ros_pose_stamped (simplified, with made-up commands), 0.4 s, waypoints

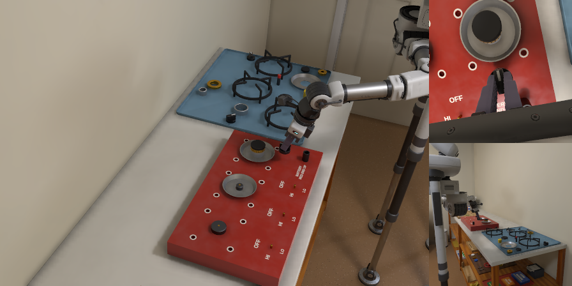R 541 529 125, 33 -1 -94, -3 -100 0, 12. Base. Camera 316 1848 1164, 26 -74 -62, -93 -36 4
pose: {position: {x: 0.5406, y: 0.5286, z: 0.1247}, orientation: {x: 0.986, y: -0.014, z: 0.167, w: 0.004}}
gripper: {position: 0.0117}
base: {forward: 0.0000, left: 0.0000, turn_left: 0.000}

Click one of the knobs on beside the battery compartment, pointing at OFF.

pose: {position: {x: 0.4874, y: 0.6184, z: 0.1194}, orientation: {x: 0.986, y: -0.006, z: 0.167, w: 0.002}}
gripper: {position: 0.0000}
base: {forward: -0.0002, left: 0.0000, turn_left: 0.000}
